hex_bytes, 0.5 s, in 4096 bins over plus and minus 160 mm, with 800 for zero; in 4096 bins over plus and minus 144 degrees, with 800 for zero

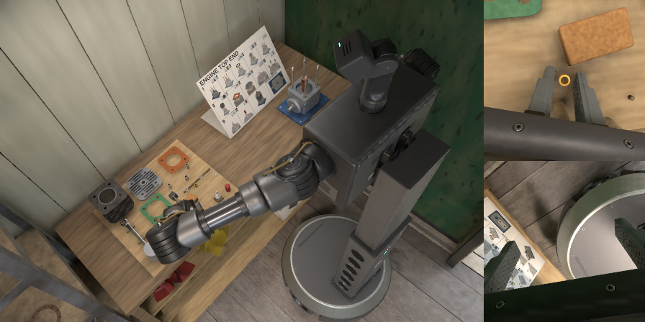R 465 1794 943, 0 100 0, 46 0 -89, 110. L -343 1454 646, -19 91 36, 88 0 47, 22. Base. Camera 2332, -8 85 52, 100 9 0

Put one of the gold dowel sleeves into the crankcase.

8008008008008008000008038077EF8007FF802EF1800800800
